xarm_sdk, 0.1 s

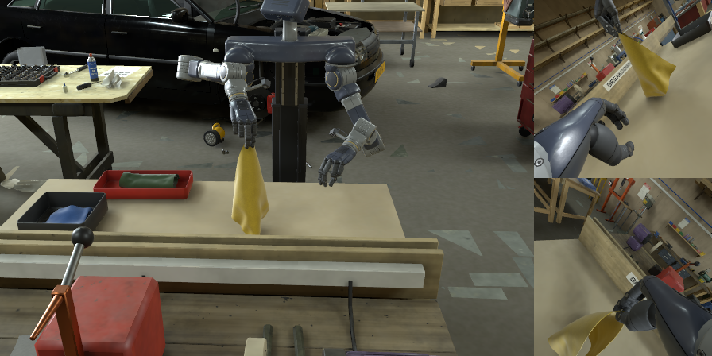R 680 -118 1140, 9 3 -100, 94 34 10, 0, tips 14 40 125, 23 49 125, 4 51 126, -10 43 56, -22 42 51. L 580 139 960, 30 -25 -92, -71 59 -39, 30, tips 15 -24 124, 24 -69 125, 6 -69 125, -10 -40 66, -22 -39 60. Base. Camera 2216 21 1744, -90 -5 -43, -5 100 -1
right.set_servo_cartesian([680.0, -118.1, 1140.0, 174.4, 0.2, 109.8])
right.set_gripper_position(0)
right.move_thumb(13.6, 40.4, 124.7)
right.move_index(23.1, 49.1, 125.3)
right.move_middle(4.1, 51.1, 125.8)
right.move_ring(-10.4, 43.3, 55.7)
right.move_little(-21.9, 42.1, 50.8)
left.set_servo_cartesian([580.4, 139.1, 960.2, -157.0, 0.1, -129.9])
left.set_gripper_position(264)
left.move_thumb(14.7, -24.2, 123.9)
left.move_index(24.0, -68.8, 124.8)
left.move_middle(5.9, -69.2, 125.2)
left.move_ring(-9.6, -40.0, 66.4)
left.move_little(-21.6, -38.8, 59.8)
base.move(0.0, 0.0, 0.0)

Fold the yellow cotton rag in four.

right.set_servo_cartesian([664.0, -109.0, 1143.4, 176.8, 0.2, 109.8])
right.move_thumb(17.8, 68.0, 112.6)
right.move_index(19.9, 35.1, 119.6)
right.move_middle(5.1, 37.6, 117.9)
right.move_ring(-10.7, 43.0, 55.6)
right.move_little(-21.5, 42.0, 50.8)
left.set_servo_cartesian([568.1, 140.8, 956.8, -156.5, 0.0, -131.4])
left.set_gripper_position(263)
left.move_thumb(14.8, -24.0, 123.9)
left.move_ring(-9.6, -40.1, 66.4)
left.move_little(-21.4, -38.7, 59.8)
base.move(0.0, -0.1, 0.0)
